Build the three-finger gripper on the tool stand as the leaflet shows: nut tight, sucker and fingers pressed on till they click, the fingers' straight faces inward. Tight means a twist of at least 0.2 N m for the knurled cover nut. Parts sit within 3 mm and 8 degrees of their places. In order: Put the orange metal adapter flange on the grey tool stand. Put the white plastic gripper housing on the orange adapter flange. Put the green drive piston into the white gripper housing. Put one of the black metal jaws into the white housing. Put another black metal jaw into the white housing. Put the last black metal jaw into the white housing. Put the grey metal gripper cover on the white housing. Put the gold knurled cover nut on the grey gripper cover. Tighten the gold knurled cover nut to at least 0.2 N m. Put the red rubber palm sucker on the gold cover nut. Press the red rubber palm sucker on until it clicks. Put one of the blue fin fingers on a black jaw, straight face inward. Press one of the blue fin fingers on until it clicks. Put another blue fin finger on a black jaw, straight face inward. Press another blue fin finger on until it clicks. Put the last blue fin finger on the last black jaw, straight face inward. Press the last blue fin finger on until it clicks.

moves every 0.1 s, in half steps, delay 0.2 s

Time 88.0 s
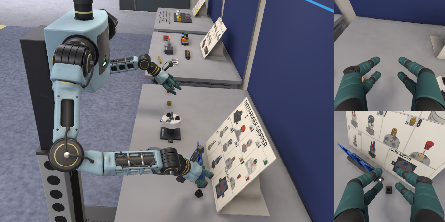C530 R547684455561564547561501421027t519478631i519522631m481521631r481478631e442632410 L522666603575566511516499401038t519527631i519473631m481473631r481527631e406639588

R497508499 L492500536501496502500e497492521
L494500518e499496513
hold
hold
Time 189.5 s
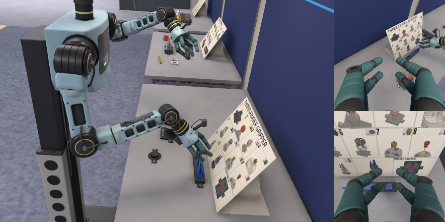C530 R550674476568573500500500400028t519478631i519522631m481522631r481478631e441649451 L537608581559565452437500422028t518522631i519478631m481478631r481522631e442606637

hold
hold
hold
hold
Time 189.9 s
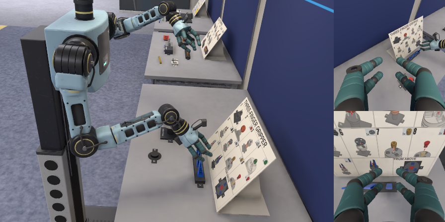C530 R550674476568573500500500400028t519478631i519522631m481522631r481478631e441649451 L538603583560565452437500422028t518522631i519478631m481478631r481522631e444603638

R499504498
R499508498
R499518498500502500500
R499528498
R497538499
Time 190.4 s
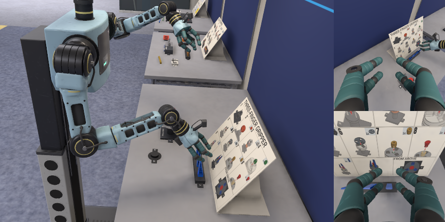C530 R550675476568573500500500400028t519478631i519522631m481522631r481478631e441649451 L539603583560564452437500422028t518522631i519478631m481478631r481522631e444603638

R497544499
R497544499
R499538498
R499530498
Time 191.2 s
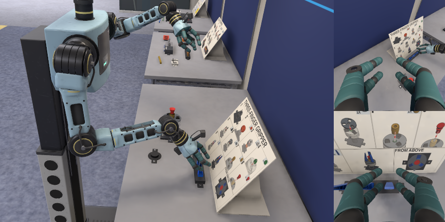C530 R550687477568573500499500400028t519478631i519522631m481522631r481478631e440649453 L539603583560564452437500422028t518522631i519478631m481478631r481522631e444603638

R499502498
hold
hold
hold
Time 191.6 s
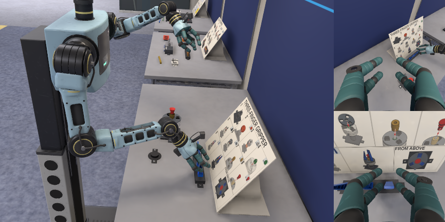C530 R550688477568573500499500400028t519478631i519522631m481522631r481478631e440649452 L539603583560564452437500422028t518522631i519478631m481478631r481522631e444603638

Rm500491500r500509500
Rm500487497r500512497
Rm500487497r500512497
Rm500487495r500513496
Rm500486495r500514495
hold
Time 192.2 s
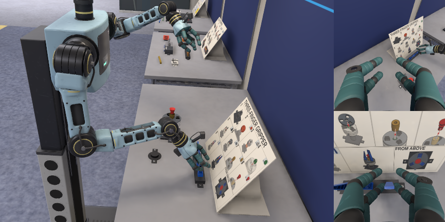C530 R550688477568573500499500400028t519478631i519522631m481515631r481485630e440649452 L539603583560564452437500422028t518522631i519478631m481478631r481522631e444603638

hold
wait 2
R499488498
R496474498
R491452501500494500500
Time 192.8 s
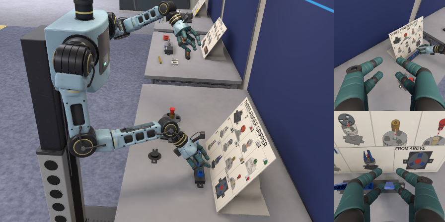C530 R550688477568573500499500400028t519478631i519522631m481515631r481485631e440649452 L539603583560564452437500422028t518522631i519478631m481478631r481522631e444603638

R480434505499486503500
R465430515500470507500
R450436529499456510500
R438448544497440511500e500490436
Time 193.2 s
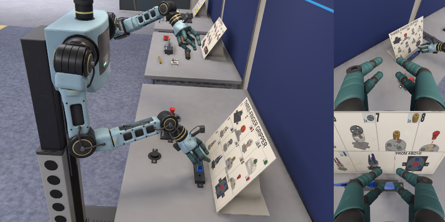C530 R548680477567574503504500400028t519478631i519522631m481515631r481485631e440649451 L539603583560564452437500422028t518522631i519478631m481478631r481522631e444603638

R430458558497430511500
R431466574496424512500
R435470588496420509500
R442472600497420507500
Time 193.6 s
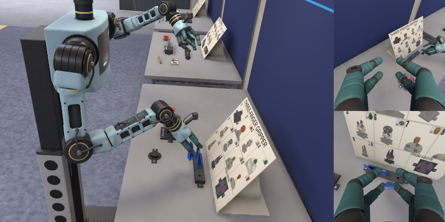C530 R538671486559578523537500407028t519478631i519522631m481514631r481485631e439648442 L538603583560564452437500422028t518522631i519478631m481478631r481522631e444603638

R446472609499418503500
R447474616503420501500
R445474619508420497500
R439474618512420497500
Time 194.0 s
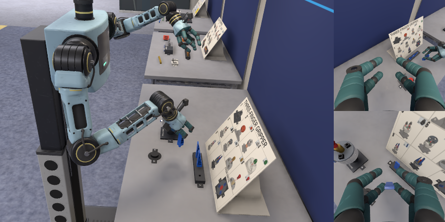C530 R528666503541580544574499433028t519478631i519522631m481514631r481485631e445646437 L539603583560564452437500422028t518522631i519478631m481478631r481522631e444603638

R434474614516420495500
R431474609521422496500
R431474609524422497500
R437474607523424500500
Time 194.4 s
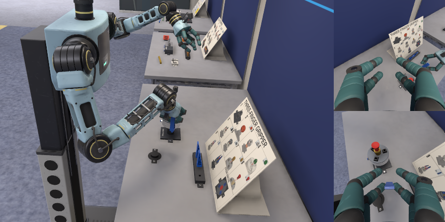C530 R518662524518576562596500473028t519478631i519522631m481514631r481485631e453646440 L539603583560564452437500422028t518522631i519478631m481478631r481522631e444603638

R449474607520424502500
R472476607513430501500
R497480605506436501500
R522488595496448498500
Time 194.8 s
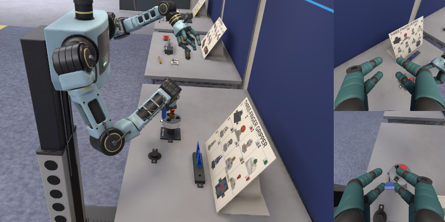C530 R507658542488568572599500516028t519478631i519522631m481514631r481485631e462644448 L538603583560564452437500422028t518522631i519478631m481478631r481522631e444603638

R536496581490460495500
R537508559487472494500
R532518539489482493500
R519522519 L495498496
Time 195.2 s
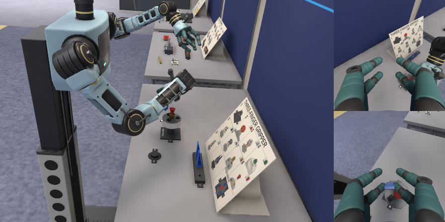C530 R511657558468570564589500545028t519478631i519522631m481514631r481485631e478636464 L539603584560565452438500422028t518522631i519478631m481478631r481522631e444603638

R509522506
hold
R499510498
hold
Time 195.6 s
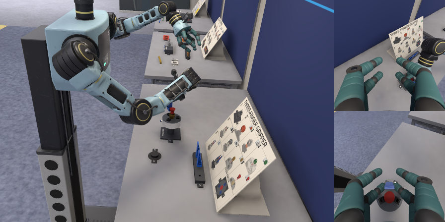C530 R514660562465573559587500550028t519478631i519522631m481514631r481485631e483630472 L538603583560564452437500422028t518522631i519478631m481478631r481522631e444603638

hold
hold
hold
hold
R496502498500502500500
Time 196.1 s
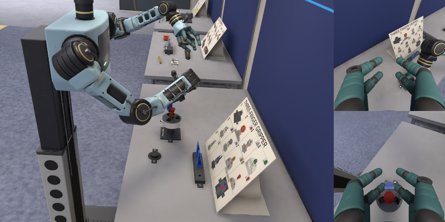C530 R514661562466573559587500550028t519478631i519522631m481514631r481485631e483630472 L538603583560564452437500422028t518522631i519478631m481478631r481522631e444603638

R496504498
R497508499
R497508499503502501500
R497508499
R496510498
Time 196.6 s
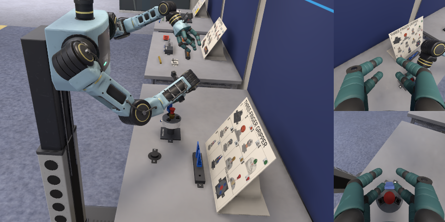C530 R514662562466573560587500549028t519478631i519522631m481514631r481485631e482631472 L538603583560564452437500422028t518522631i519478631m481478631r481522631e444603638

R496510498500502500500
R498510497
R498510497
R498510497
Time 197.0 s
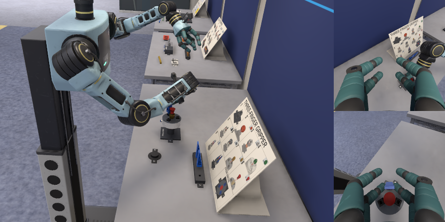C530 R514664562467572561588500548028t519478631i519522631m481514631r481485631e481631471 L538603583560564452437500422028t518522631i519478631m481478631r481522631e444603638

hold
hold
hold
Rm500506500r500494500
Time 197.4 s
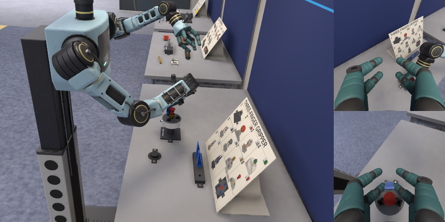C530 R514666562467572561588500548028t519478631i519522631m481514631r481485631e481632471 L538603583560564452437500422028t518522631i519478631m481478631r481522631e444603638

Rm500507499r500493499
hold
Rm500508499r500492499
Rm500504501r500496501
Rm500502501r500498501
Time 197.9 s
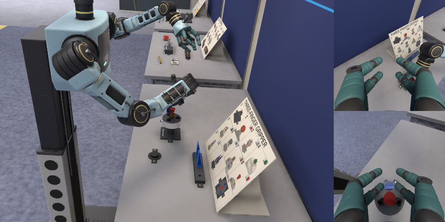C530 R514666562467572561588500548028t519478631i519522631m481520630r481480630e481632471 L538603583560564452437500422028t518522631i519478631m481478631r481522631e444603638

Rr500501501
hold
Rm500499500
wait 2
R498490497
R500478496
R500460493
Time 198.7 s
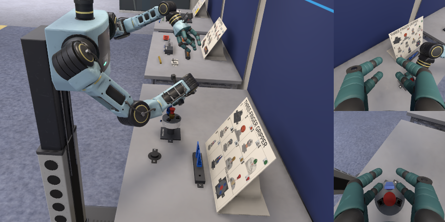C530 R514666562467572561588500548028t519478631i519522631m481523631r481478631e481632471 L538603583560564452437500422028t518522631i519478631m481478631r481522631e444603638

R502448492
R502444492
R502450492
R500464493
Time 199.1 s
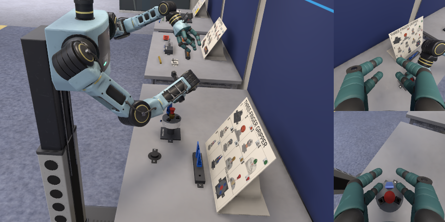C530 R514661561467572561588500548028t519478631i519522631m481523631r481478631e482631471 L538603583560564452437500422028t518522631i519478631m481478631r481522631e444603638

R499478494
hold
R498496497
hold
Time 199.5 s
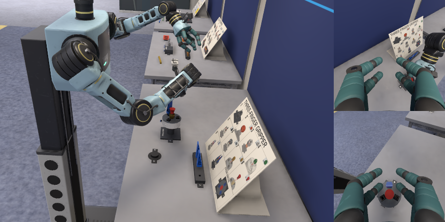C530 R515654560467572561588500548028t519478631i519522631m481523631r481478631e483630470 L538603583560564452437500422028t518522631i519478631m481478631r481522631e444603638

hold
Rt500506500i500495500m500495500r500504500
R498498497502500499500
Rt500506500i500495500r500504500
R498500497t500506500i500495500m500495500r500504500
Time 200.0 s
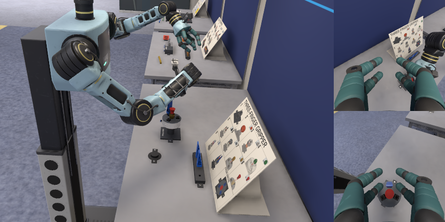C530 R515654560467572561588500548024t519480631i519520631m481521631r481479631e484630470 L538603583560564452437500422028t518522631i519478631m481478631r481522631e444603638

Rt500506500i500495500m500496500r500504500
Rt500506500i500495500m500496500r500504500
R499502498t500506500i500495500m500496501r500504501
Rt500506500i500495500m500496501r500504501
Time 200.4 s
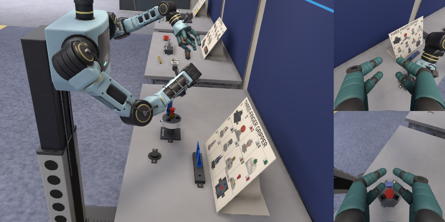C530 R515654560467572561588500548011t519488631i519514631m481516631r481484631e483630470 L538603583560564452437500422028t518522631i519478631m481478631r481522631e444603638

Rt500506500i500495500m500495500r500504500
R496502498i500495500m500494500r500506500
Ri500495500m500494500r500506500
R496502498m500494500r500505500
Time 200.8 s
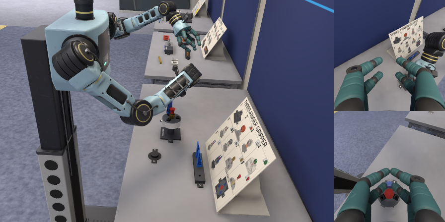C530 R515654560467572561588500548000t519494632i519509631m481511632r481488631e483630470 L538603583560564452437500422028t518522631i519478631m481478631r481522631e444603638

R498502497i500496499r500505500
R498504497t500504498i500493497m500495498r500504498
R498506497i500494497m500496498
R499510498r500503498
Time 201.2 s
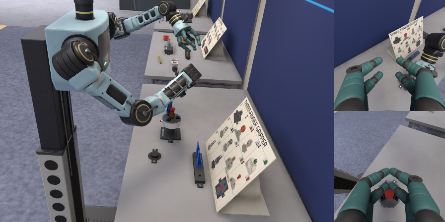C530 R515655560467572561588500548000t519494632i519508632m481506632r481493632e483630470 L538603583560564452437500422028t518522631i519478631m481478631r481522631e444603638

R499512498t500504498i500494497m500496498r500504498
R497512499i500493497m500495498r500505498
R496516498
R497518499
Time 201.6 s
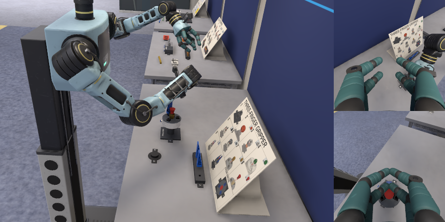C530 R515656560467572561588499548000t519495631i519507632m481506631r481493631e483630470 L538603583560564452437500422028t518522631i519478631m481478631r481522631e444603638

R499520498i500494497
Rt500503498m500496498
hold
hold
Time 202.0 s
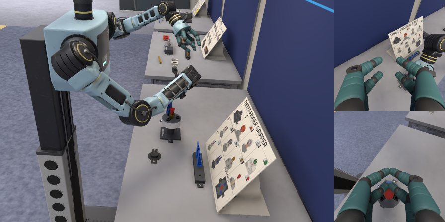C530 R515656560467572561588499548000t519495631i519507631m481506631r481493631e483630470 L538603583560564452437500422028t518522631i519478631m481478631r481522631e444603638

hold
R499508498t500503499i500495498r500504499
R498498497t500494501i500504500m500504501r500495501 L501500497
R497484492500502500500t500479501i500521501m500520502r500480502 L501504490500498500500
R497474480501506502500t500469500i500531500m500531501r500470501 L501512478500496500500e500484504
R496476455503516501500i500529500m500529500r500472500 L501524457503494501500e505468508
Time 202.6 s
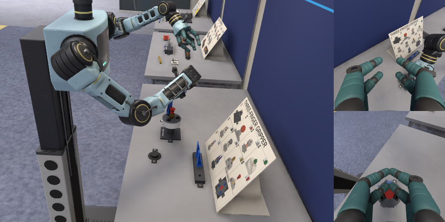C530 R515656560467572561588499548000t519494631i519507631m481506630r481493630e483630470 L538603583560564452437500422028t518522631i519478631m481478631r481522631e444603638

R495492428503524501500t500483499i500518499 L503538432505492504500e519454512
R495510394503536501500t500493499r500492499 L505556410504488507500e546486497
R498526372504544502500 L509570393504486507500e573538473
R500534356504550502500m500501500 L514580378504484507500e596588442
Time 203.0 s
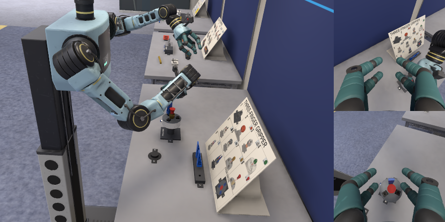C530 R515653555472572564591499541056t519464631i519536632m481535632r481465631e481634464 L539607578561566455440501420028t518522631i519478631m481478631r481522631e445599639

R499536352504552502500 L516582370505482508500
R498534350504552502500t500501500i500499500 L514580364505480508500
R497532348506552501500 L512580365505478508500
R496530347504554500500 L510580364506478506500
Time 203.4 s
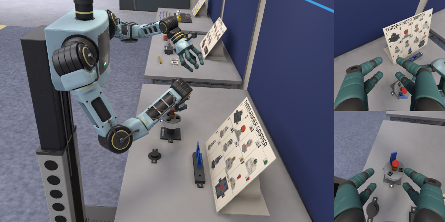C530 R516658532490570571599499514062t519461631i519539631m481538631r481462631e467642444 L542620560561570462448500415028t518522631i519478631m481478631r481522631e459609632

R496530347504554500500 L511584366504478507500
R496528347503554501500 L511584366505478508500
R497528348503552498500e381468438 L512586368505478508500e551546369
R500528349503554498500e384466454 L510586369505476508500e542536368
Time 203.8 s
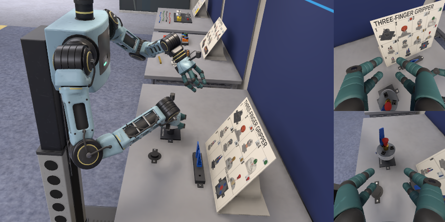C530 R516663507513568572599500483061t519462631i519538631m481538631r481462631e446642427 L545635538561574472459500409028t518522631i519478631m481478631r481522631e473624613

R498528350503554498500e388464471 L511586370503474508500e533528364
R498528350502554499500e398464484 L509586372503468508500e523520356
R496526354501552497500 L510584376503464508500e516510351
R498524365501548497500 L507580387501464506500e506500359
